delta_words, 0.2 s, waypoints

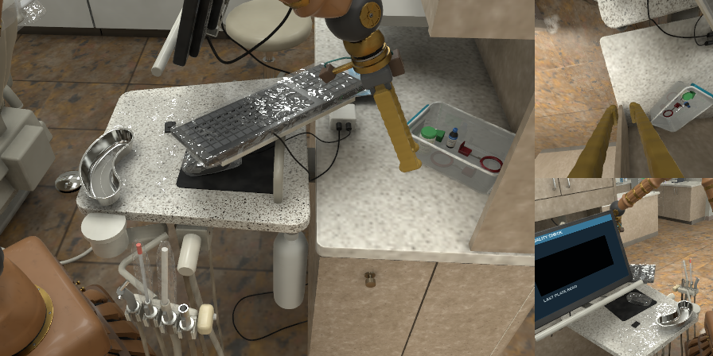R 274 710 770, 42 90 -10, 12 6 99, 30. Camera 908, -1 71 70, 100 1 0

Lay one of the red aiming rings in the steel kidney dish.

R right 30 down 10 away 44 tipaway 3 cw 7 tipright 5
